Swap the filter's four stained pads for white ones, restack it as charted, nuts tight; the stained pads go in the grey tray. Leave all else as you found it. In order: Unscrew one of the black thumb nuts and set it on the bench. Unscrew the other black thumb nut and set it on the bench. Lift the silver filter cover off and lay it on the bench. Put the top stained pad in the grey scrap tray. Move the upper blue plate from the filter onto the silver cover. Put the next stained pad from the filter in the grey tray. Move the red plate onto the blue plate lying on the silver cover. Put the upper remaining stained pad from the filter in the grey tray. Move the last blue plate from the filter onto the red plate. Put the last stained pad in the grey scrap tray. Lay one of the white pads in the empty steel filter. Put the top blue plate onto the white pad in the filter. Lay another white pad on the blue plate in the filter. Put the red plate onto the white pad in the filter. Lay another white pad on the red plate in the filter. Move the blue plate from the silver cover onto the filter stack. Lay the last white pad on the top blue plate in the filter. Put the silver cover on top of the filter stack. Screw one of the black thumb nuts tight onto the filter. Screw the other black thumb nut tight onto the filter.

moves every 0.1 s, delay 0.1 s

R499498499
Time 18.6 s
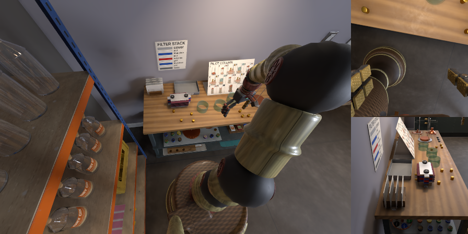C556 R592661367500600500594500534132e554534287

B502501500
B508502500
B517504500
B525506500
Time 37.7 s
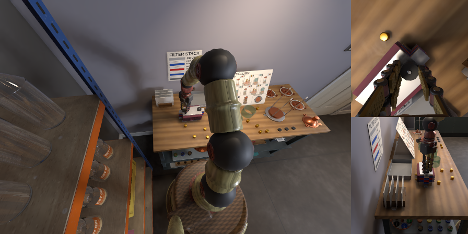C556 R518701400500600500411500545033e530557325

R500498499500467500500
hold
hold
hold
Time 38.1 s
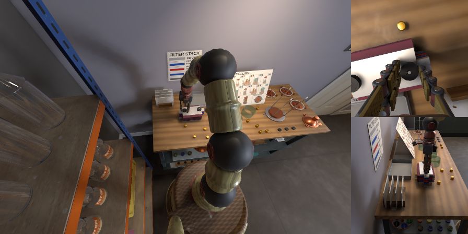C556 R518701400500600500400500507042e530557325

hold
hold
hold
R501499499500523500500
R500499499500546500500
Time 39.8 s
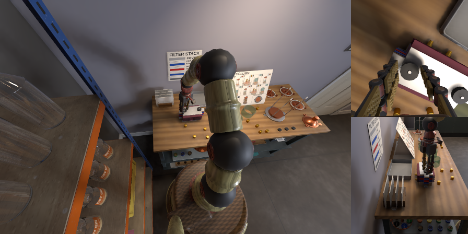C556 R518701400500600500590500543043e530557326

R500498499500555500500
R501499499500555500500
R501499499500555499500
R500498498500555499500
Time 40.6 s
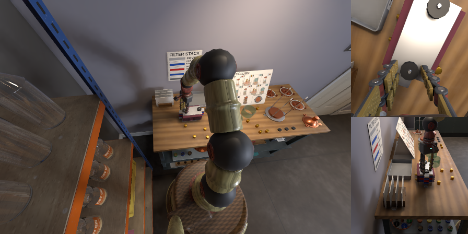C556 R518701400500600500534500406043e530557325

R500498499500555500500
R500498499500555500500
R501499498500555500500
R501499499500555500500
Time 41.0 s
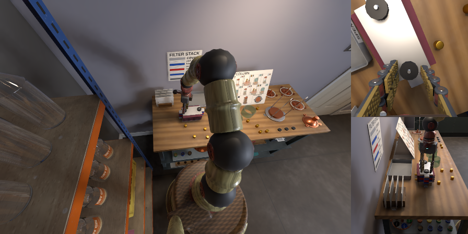C556 R518701400500600500453500412043e530557325

R500498499500555500500
R500498499500551499500
R500498499500532499500
R500499499501512500500
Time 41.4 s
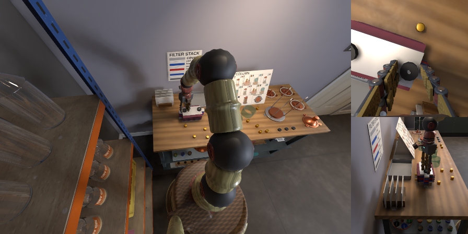C556 R518701400500600500408500461043e530557326

hold
R501498499500500500484
hold
hold
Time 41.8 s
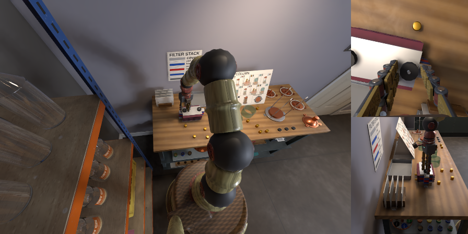C556 R518700400500600500407500463043e530557326

hold
hold
hold
hold
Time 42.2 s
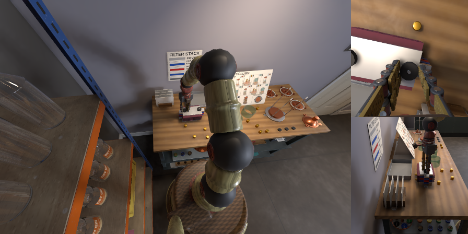C556 R518701400500600500407500463034e530557325

hold
R501499499500496500492
R501499499500477500500
R501499499500456500500
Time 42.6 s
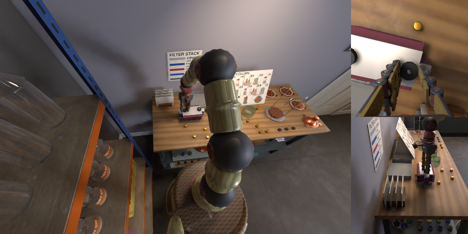C556 R518701400500600500413500450033e530557326

R501499499500446500500
R500499499500445501500
R500499499500445501500
R500499499500444500500
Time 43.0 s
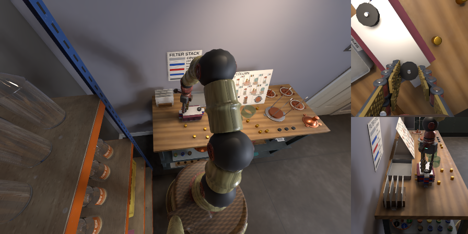C556 R518701400500600501477501403033e530557326

R500499499500444500500
R500499499499445500500
R500499499499445500500
R500499499499445501500
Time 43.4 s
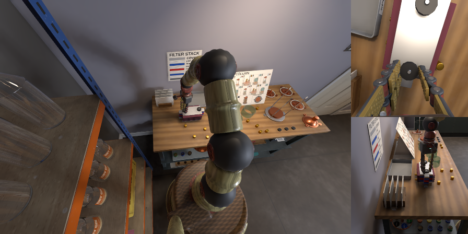C556 R518700400500600501557500418033e530557325

R500499499499444500500
R500499499500444500500
R499499499500445500500
R499499499500445500500
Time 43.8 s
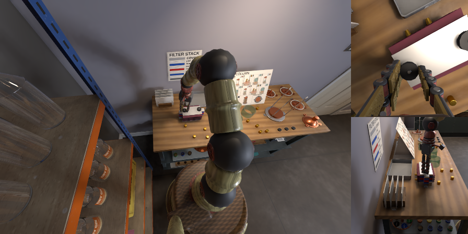C556 R518700400500600500599500487033e530557325

R499498498500444500500
R499498498500444500500
R499499498500445500500
R500499498500445500500
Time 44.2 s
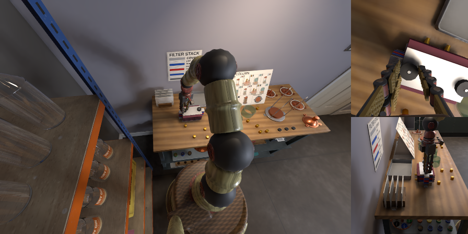C556 R518700400500600501576500565033e530557325

R500499498499445500500
R500499498499445500500
R500499498500444500500
R500499498500444501500
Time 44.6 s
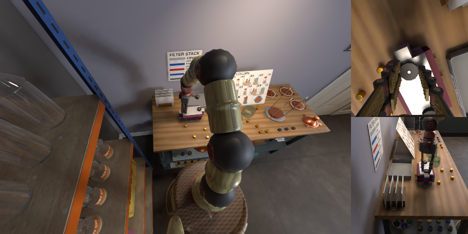C556 R518700400500600501503499600033e530557325

R500499498499445501500
R500499498499445500500
R500498498500444500500
R500498498500444500500
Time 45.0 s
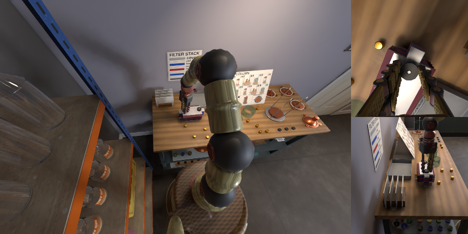C556 R518700400500600500428500569033e530557325

R500498498500445500500
R501498498500449500510
R501499498500468500500
R501499498500488500500
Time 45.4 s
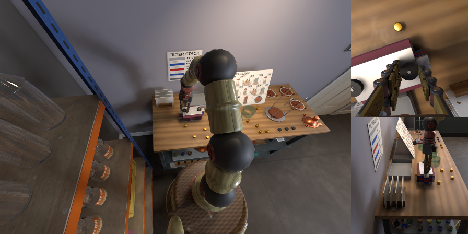C556 R518700400500600501400500508033e530557325

hold
hold
R500498500
R500498500
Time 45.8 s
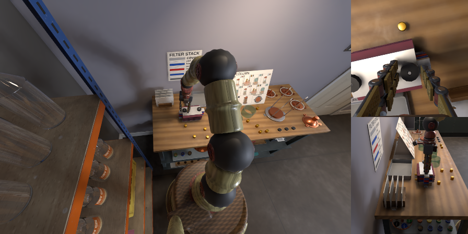C556 R518700400500600500400500506043e530557325

hold
hold
R500498499500523500500
R500498499500547500500
R501498499500555500500
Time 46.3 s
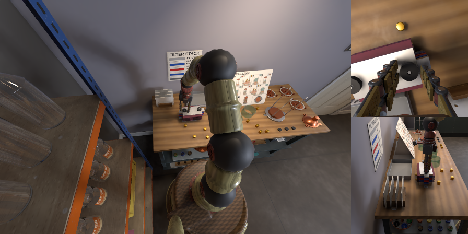C556 R518700400500600500404500529043e530557325

R501499499500555500500
R500499499500555500500
R500499499500555500500
R500498499500555499500
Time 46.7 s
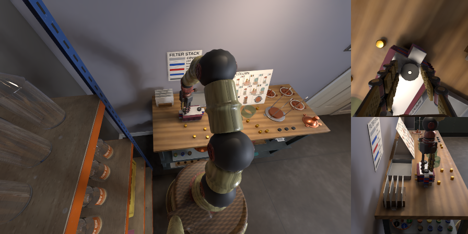C556 R518700400500600500457500590043e530557325

R501498499500556499500
R501498499500556500500
R501498499500555500500
R500498499500555500500
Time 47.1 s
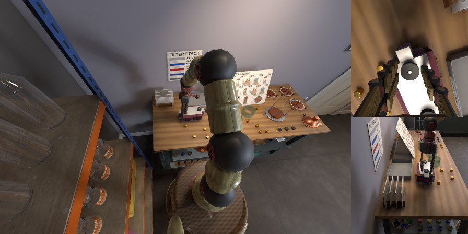C556 R519700400500600500539500592043e530557325

R500499499500555500500
R500499499500555500500
R501499499500555500500
R501498499500556500500
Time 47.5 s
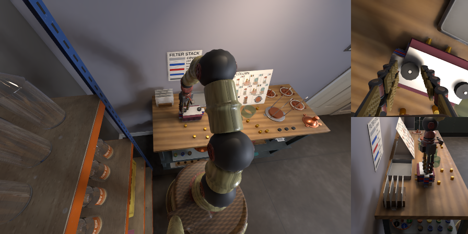C556 R518700400500600500594500534043e530557325

R500498499500556499500
R500498499500555499500
R500499499500555500500
R501499499500555500500
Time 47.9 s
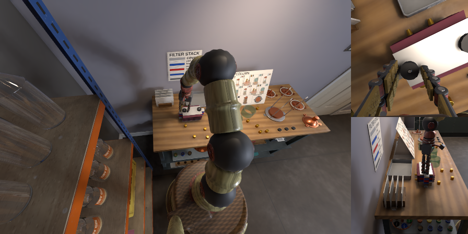C556 R518700400500600500588500453043e530557325

R501498499500555500500
R500498499501555500500
R500498499501555500500
R500499499500555500500
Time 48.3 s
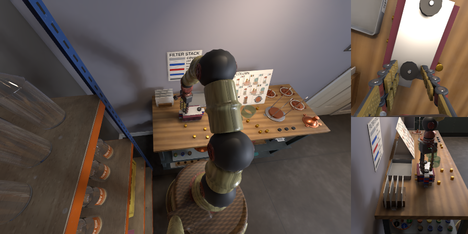C556 R518700400500600500524500403043e530557325

R501499499500556500500
R501498499500556500500
R500498499500555500500
R500498499500555500500
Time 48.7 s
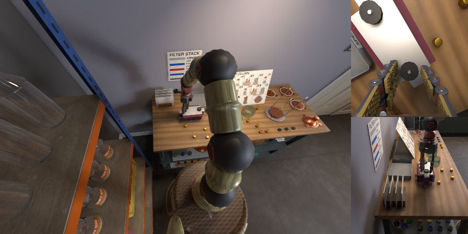C556 R519700400500600500444500417043e530557325

R500499499500551499500
R500499499500532499500
R500498499500512500500
hold
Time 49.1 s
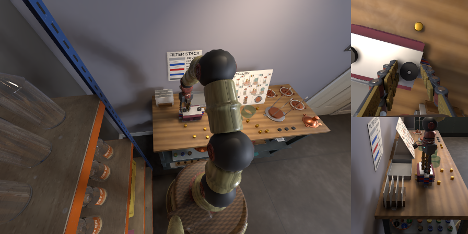C556 R518700400500600500407500463043e530557325

R501498499500499500484
R501499499500499500500
R500499499
hold
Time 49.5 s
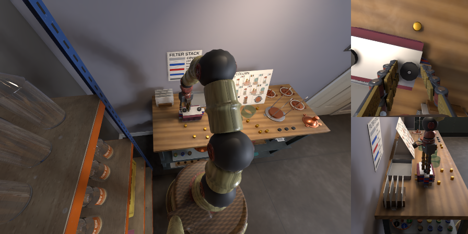C556 R518700400500600500407500463043e530557325

Re499498506
hold
hold
hold
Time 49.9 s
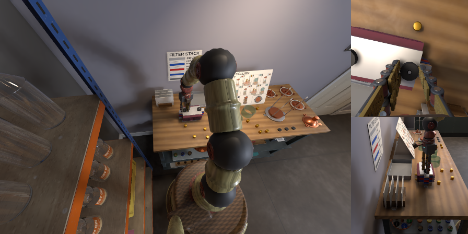C556 R518700400500600500407500463034e530556326

R500498499500496500491
R500498499500477500500
R500498499500456500500
R500498499500447501500
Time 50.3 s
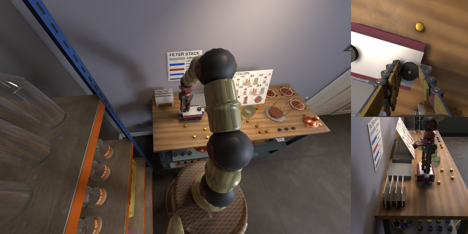C556 R518700400500600500419500442034e530557326

R500498499500445501500
R500498499500445501500
R500498499500445500500
R500498498500445500500
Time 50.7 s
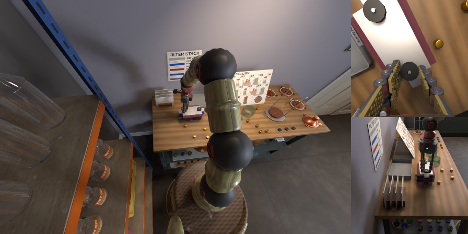C556 R518700400500600500487500401034e530556325

R500498498500444501500
R500498498499444501500
R500498498499445500500
R500498498500445500500
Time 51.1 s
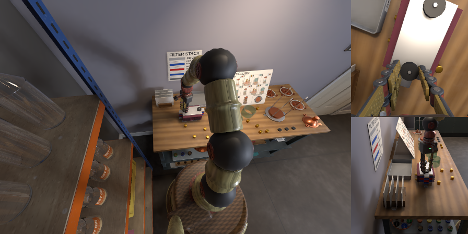C556 R518700400500600500565500424034e530556325

R500498498500445500500
R500498498500445500500
R500498498499444500500
R500498498499444500500
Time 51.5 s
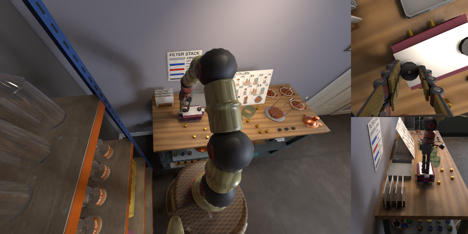C556 R518700400500600501600500497034e530556325

R500498498500445500500
R500498498500445500500
R500498498499445500500
R500498498499445500500
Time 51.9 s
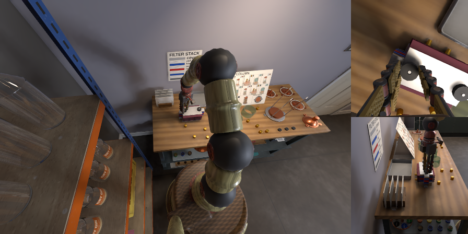C556 R518700400500600501569499572034e530556325

R500498498500444500500
R500498498499444500500
R500498498499445500500
R500498498499445500500
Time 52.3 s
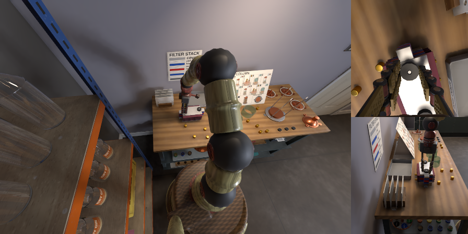C556 R518700400500600501493499600034e530556325

R501498499499445500500
R500498499499445500500
R500498499500444500500
R500498499500444500500
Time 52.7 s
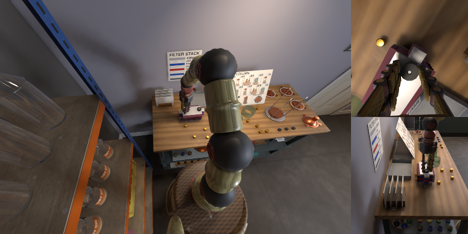C556 R518700400500600500422500562034e530556325

R500498499500449500510
R500498499500468500509
R500498499500488500500
hold
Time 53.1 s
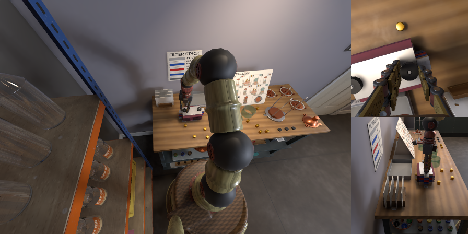C556 R518700400500600500400500507034e530556325

hold
hold
hold
hold
R501499499500523500500
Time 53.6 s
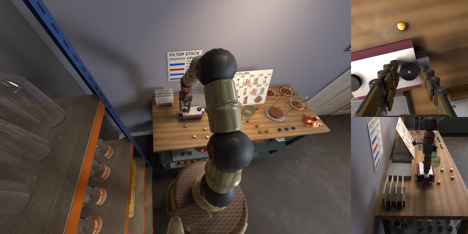C556 R518700400500600500400500507043e530556325

R501499499500547500500
R500498499500555500500
R500498499500555500500
R500498499500555499500
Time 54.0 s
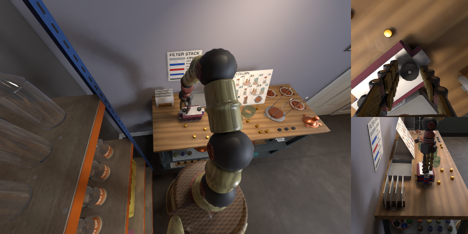C556 R518700400500600500425500566043e530556325

R501498499500555499500
R500498499500555500500
R500499499500556500500
R501499499500556500500
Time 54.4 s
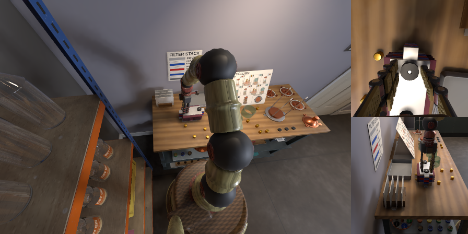C556 R518700400500600500498500600043e530557325

R501498499500555499500
R501498499500555499500
R500498499501555500500
R500499499501555500500
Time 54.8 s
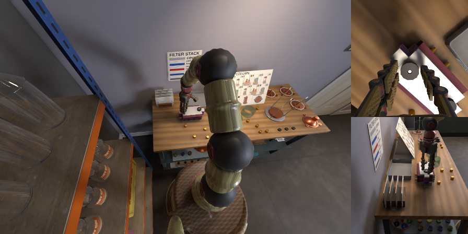C556 R518700400500600500573500568043e530556325

R500498499500555500500
R500499499500556500500
R501499499500556500500
R501498499500555500500
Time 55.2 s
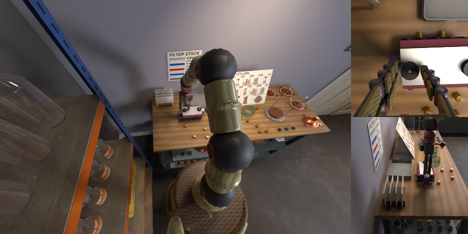C556 R518700400500600500600500491043e530557325

R500498499500555500500
R500498499500555500500
R500499499500555500500
R501498499500555500500
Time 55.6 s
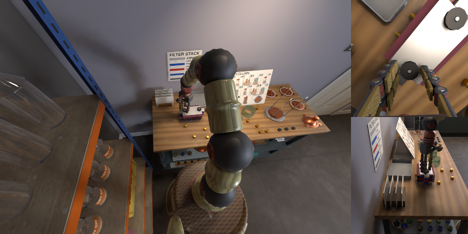C556 R518700400500600500561500421043e530557325

R501498499500556500500
R500498499500556500500
R500499499500555500500
R500499499500555499500
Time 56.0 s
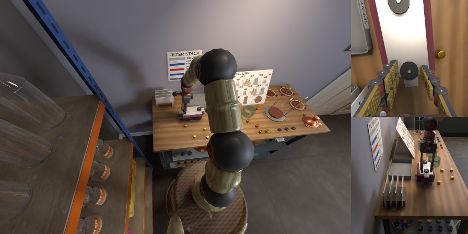C556 R518700400500600500482500402043e530557325

R501498499500555499500
R500498499501555500500
R500498499501552500500
R501498499500532500500
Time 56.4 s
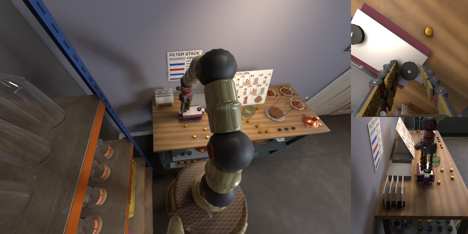C556 R518700400500600500415500447043e530556325

R501498499500511500500
R500499499
R500499499500500500484
hold
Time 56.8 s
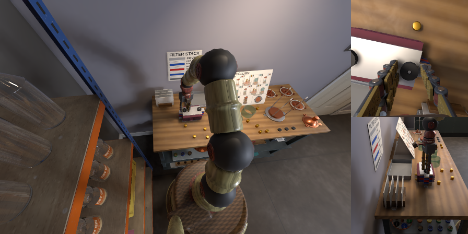C556 R518700400500600500407500464043e530557325

hold
hold
hold
hold
hold
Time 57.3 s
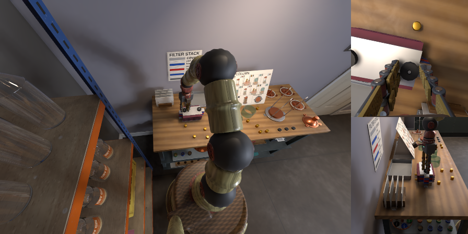C556 R518700400500600500407500464034e530557325

hold
R500498499500496500492
R500498499500478500500
R500498499500459500500
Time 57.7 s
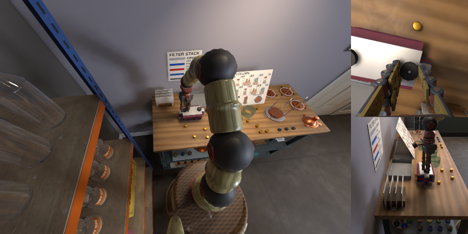C556 R518700400500600500409500458033e530557325

R500498499500451500500
R500498499500449500500
R500498499500449501500
R500498499500449501500
